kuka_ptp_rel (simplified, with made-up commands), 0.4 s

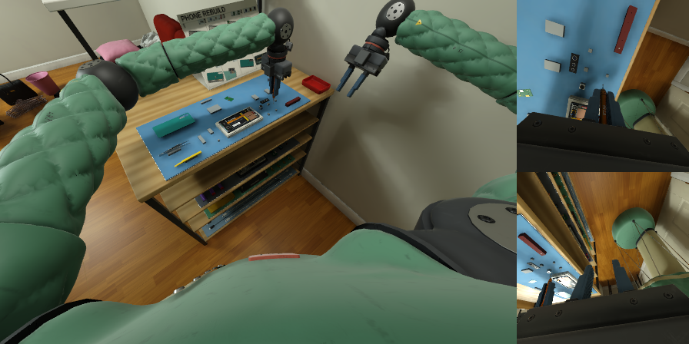R joints 62 78 -54 111 -63 95 -80, 614 -456 157, -20 46 -86, -91 -41 0, 34. L joints 85 4 -83 83 84 -96 16, 755 -242 102, -1 0 -100, -88 -47 0, 12. Torso joints 579. Base. Camera 131 -24 505, 54 -13 -83, -24 -97 0

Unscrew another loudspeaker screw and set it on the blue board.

R: PTP_REL {A1 0.06, A2 -0.03, A3 0.03, A4 0.03, A5 0.01, A6 0.05, A7 0.10}
L: PTP_REL {A1 1.52, A2 -5.89, A3 -1.46, A4 -8.43, A5 1.04, A6 0.98, A7 -35.68}
L: GRIP(0.2)
